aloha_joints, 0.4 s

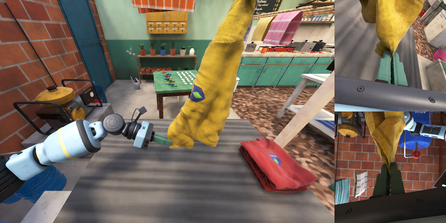R joints 146 36 -68 59 140 -92 126, 527 -165 595, 3 86 -51, -96 -11 -24, 4. L joints 92 38 -71 101 124 -44 -41, 490 -5 179, -8 -94 -34, -96 -1 28, 2. Torso joints 390. Base. Head 0 36. Camera 208 0 528, 81 0 -59, 0 -100 0
[1.614, 0.670, -1.241, 1.765, 2.173, -0.772, -0.721, 0.02, 2.555, 0.625, -1.189, 1.033, 2.444, -1.607, 2.197, 0.03, 0.390, 0.000, 0.000, 0.000, 0.001, 0.630]

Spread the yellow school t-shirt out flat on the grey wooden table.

[1.785, 0.766, -1.250, 1.765, 2.137, -0.968, -0.683, 0.00, 2.551, 0.674, -1.208, 1.024, 2.448, -1.625, 2.137, 0.06, 0.390, 0.000, 0.000, 0.000, 0.001, 0.630]
